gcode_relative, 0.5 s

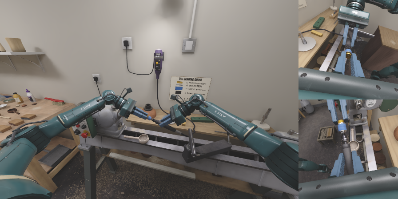R 545 97 165, -17 74 -65, 98 22 -1, 20. L 526 187 206, 18 -87 -47, -98 -20 0, 15. Base. Head 18 26. Camera 117 29 512, 86 28 -43, 31 -95 0

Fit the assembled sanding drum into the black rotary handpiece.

T1 G91 G1 X0.0 Y0.0 Z0.0 A0.0 B0.0 C0.0 S0.0
T2 G91 G1 X2.4 Y-10.9 Z-5.8 A0.0 B0.0 C0.0 S0.0
